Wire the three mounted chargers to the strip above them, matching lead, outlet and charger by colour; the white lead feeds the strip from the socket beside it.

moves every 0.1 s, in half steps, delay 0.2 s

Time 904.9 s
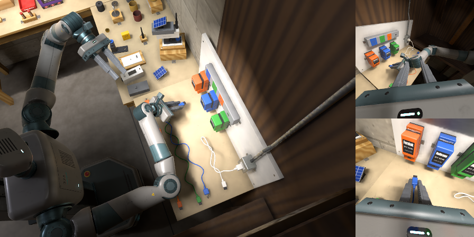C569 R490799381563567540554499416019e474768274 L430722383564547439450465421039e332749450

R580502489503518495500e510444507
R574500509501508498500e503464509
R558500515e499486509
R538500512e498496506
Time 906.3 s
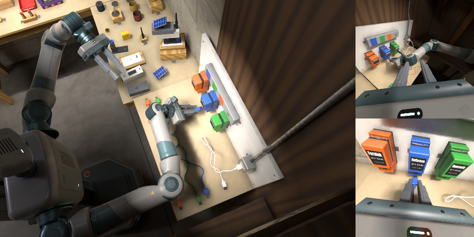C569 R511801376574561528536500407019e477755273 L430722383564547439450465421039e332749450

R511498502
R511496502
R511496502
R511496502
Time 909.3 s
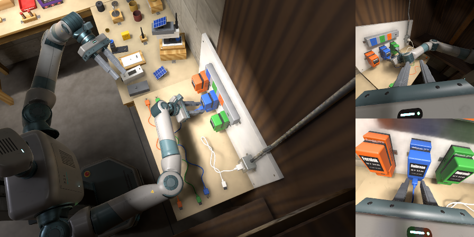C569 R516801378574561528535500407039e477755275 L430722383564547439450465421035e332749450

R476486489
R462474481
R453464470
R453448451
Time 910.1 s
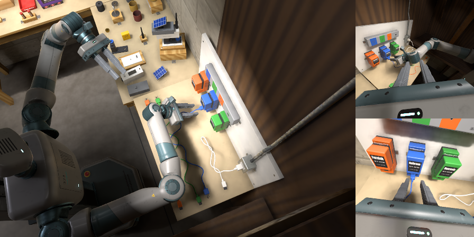C569 R507793371574562528536500407039e480752269 L430722383564547439450465421035e332749450

R516424385499496502500 L529512425504508498500
R515424386499496502500 L538516405507512497500
R515422386499494502500 L543520387508514496500
R515422386499494502500 L550522374509514497500
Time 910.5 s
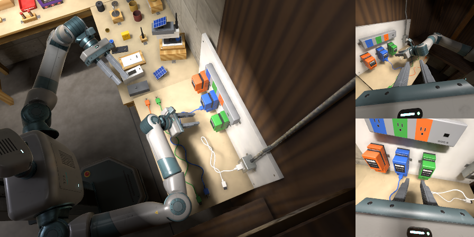C569 R508781353572562531539500408039e485744252 L433723375562547438447467422035e340751450

R516422385499494502500e502454383 L550522370509514497500
R516424385e497454380 L550522370509514497500
R516424385500496500500 L549522371508516496500
R515424386500494500500 L550522374508516496500
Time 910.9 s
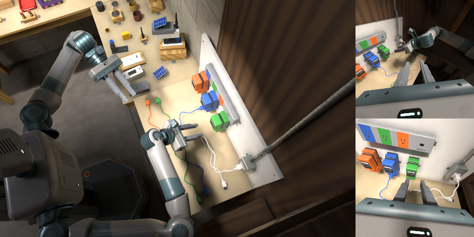C569 R511766332570563533543500410039e487735227 L442728353557550435440472425035e370752445

R513428385499494502500 L550522374508516496500
R512432383499494502500 L551522372508514496500
R512440380499494502500e463476373 L551522372508514496500
R514448376 L548522373508514496500
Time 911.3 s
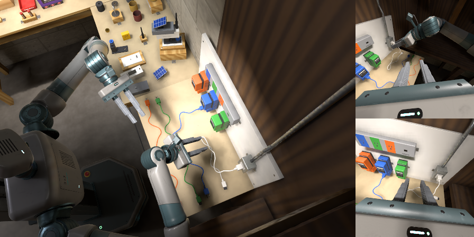C569 R513755315569563535545500411039e485730211 L450731335553552433433477429035e387752438

R515456372500494500500 L548524373508514496500
R513468371 L550524374509516494500
R514476369499494502500 L551524375509516494500
R513486368499494502500 L550524377508514496500
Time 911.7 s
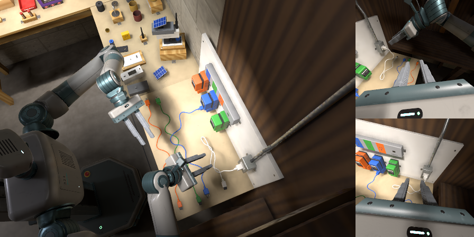C569 R516746295568563537548500412039e478727189 L459736313548554431427481434035e408751424

R513490368499494502500e417514380 L549528378508514496500
R511494374500494500500e412516387 L548538383508516496500
R510494383e417514405 L547552392511518495500
R508496399500496500500e427514423 L542576410511518495500
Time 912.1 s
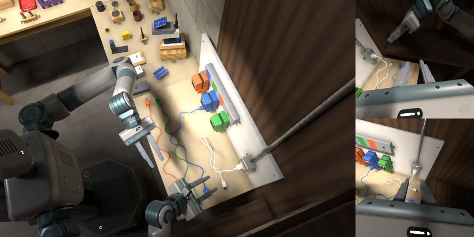C569 R519743269566564540552500414039e461730162 L469741289542557430420487442035e426750402

R508496418e440510442 L537598431511518495500
R505496440499498502500 L529618457509518494500
R502496462 L521630476509516494500
R499496480 L515634493508516496500
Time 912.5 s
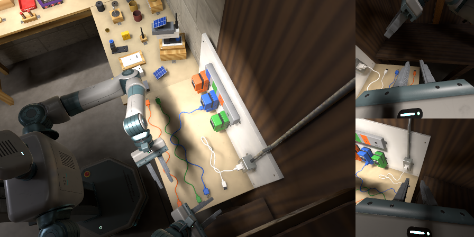C569 R521743252565564542554501416039e450732150 L476754273535561429414492450035e432757391

L509636501508516496500
L509636504508514496500
L510636500508512496500
L510628492507510497500
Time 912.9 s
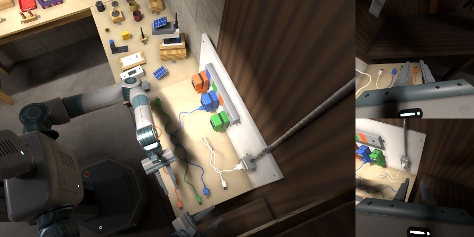C569 R521743248564564541554501416039e448732148 L479774271531563429409497458035e429768390

L507616486
L507594483503504499500
L506574485
L503550488
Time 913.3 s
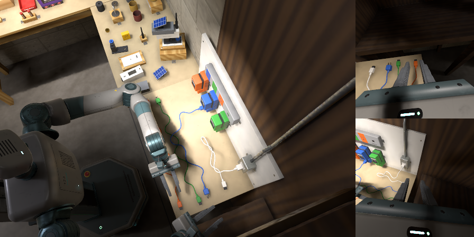C569 R521743248564564541554501416039e448732148 L481797270527566429407500464035e425780389

L500532493
L498514496
hold
hold
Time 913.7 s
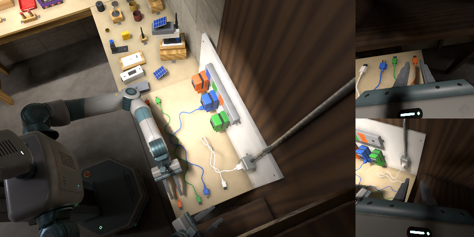C569 R521743248564564541554501416039e448732148 L483808268527566430406500465035e424786386

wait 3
R496498502 L497498505
R497498505 L495498507
hold
hold
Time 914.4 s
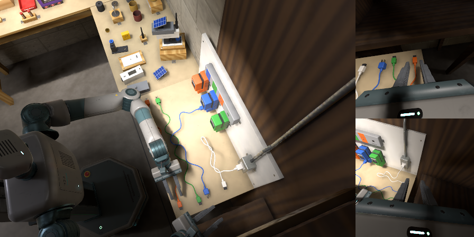C569 R521743248564564541554501416039e448732149 L482808268527566430407500464035e423786387

hold
hold
L502506494500504500500
L505514486498508499500
L509526477500510500500
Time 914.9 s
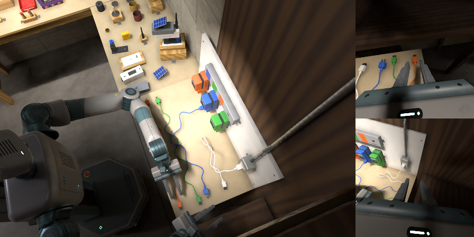C569 R521743249564564541554501416039e448732149 L482808268527566430407500464035e423786387

L510534471500510500500
L510534468
L508532471
L505522479
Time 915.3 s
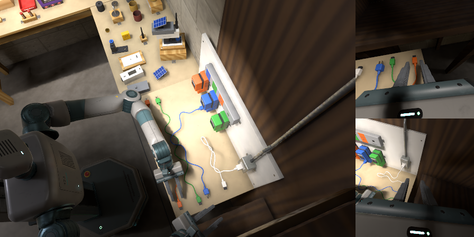C569 R521743249564564541554500416039e448732149 L484812265523566428405500469035e424787383

L503514488
hold
hold
hold
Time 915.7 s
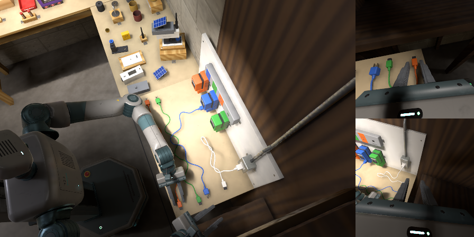C569 R521743249564564541554501416039e448732149 L485817260522566428404500470035e425789379

L497498501498500499465
hold
hold
hold
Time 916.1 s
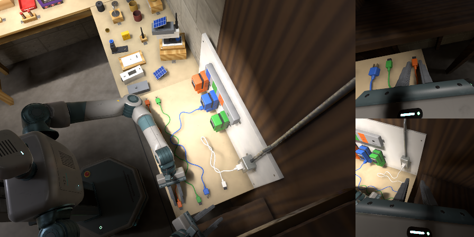C569 R521743249564564541554501416039e448732149 L485818260522565428404500470019e425790379

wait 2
L494482505506496499500
L492464512508492498500
L491440520514486497500
L489424531517482497500
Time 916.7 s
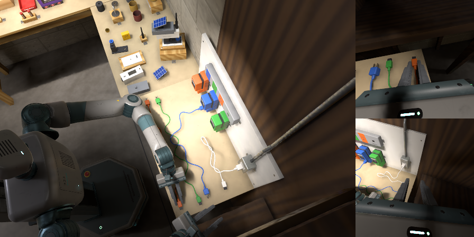C569 R522743249564564541554501416039e448732149 L485816261523566429405500469019e425790379

L490418554518474495500
L491422581515466496500
L495442610509458497500
L499464630504454498500
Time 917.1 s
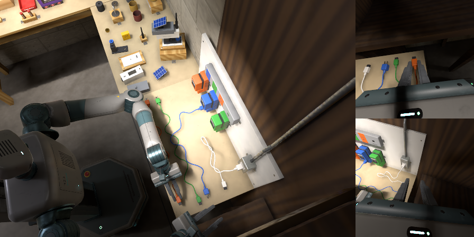C569 R521743249564564541554501416039e448732149 L484805267533572439409506459019e428781382

L502486642499452497500e450504587
L503496648498452496500e440512588
L502500649495452497500e434514586
L501500648495452497500
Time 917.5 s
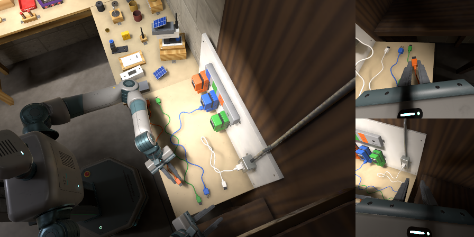C569 R521743249564564541554501416039e448732149 L484799288549572451424508436019e424778394

L502500649495452497500
L502500649498452496500
L502500649498452496500
L499500650497450498500
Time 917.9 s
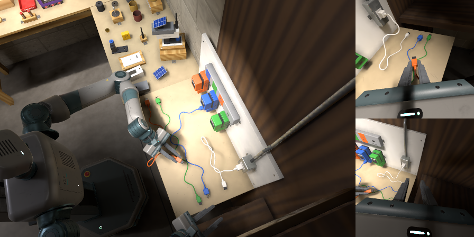C569 R521743249564564541554501416039e448732149 L485799317564570467447507415019e409781411

L499500650495450497500e432504557
L498500651495450497500
L498500651496452495500
L498500651498452496500
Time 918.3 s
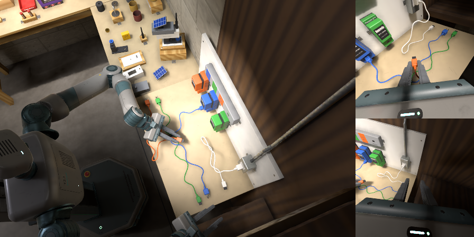C569 R521743249564564541554501416039e448732149 L485799339571568482470506405019e400783419

L496500652498452496500
L496500652497450498500e445496535
L496500652495450497500e446494533
L497500650496452495500e451492529
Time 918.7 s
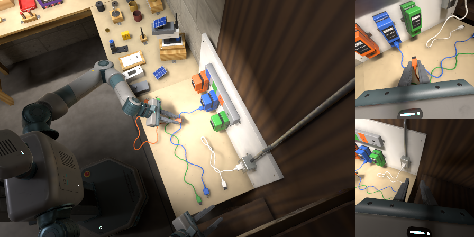C569 R521743249564564541554501416039e448733149 L485800364575566501498504400019e388783427

L506500647496454495500e461494522
L520502634498460496500e477494513
L543502607498470499500
L559502577
